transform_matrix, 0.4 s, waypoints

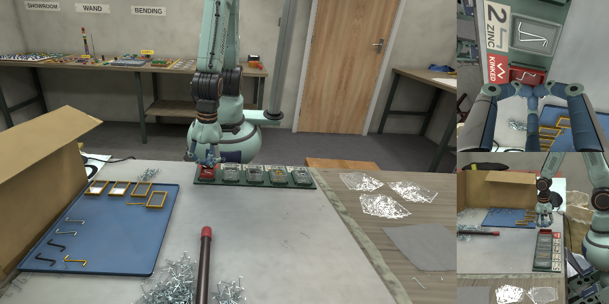R 261 -48 58, -1 0 -100, 95 -32 0, 2, tips 0 -9 133, 8 5 133, -8 4 133. Base. Camera 1017 14 488, -89 1 -45, -1 100 4
matrix: 0.324 0.946 -0.005 0.261 0.946 -0.324 -0.004 -0.048 -0.005 -0.004 -1.000 0.058; gripper: 0.002; thumb: 0.000 -0.009 0.133; index: 0.008 0.005 0.133; middle: -0.008 0.004 0.133
base: 0.000 0.000 0.000

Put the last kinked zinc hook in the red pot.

matrix: 0.401 0.916 -0.006 0.249 0.916 -0.401 -0.003 -0.041 -0.005 -0.005 -1.000 0.032; gripper: 0.000; thumb: 0.000 -0.003 0.129; index: 0.001 0.000 0.127; middle: -0.001 0.001 0.127
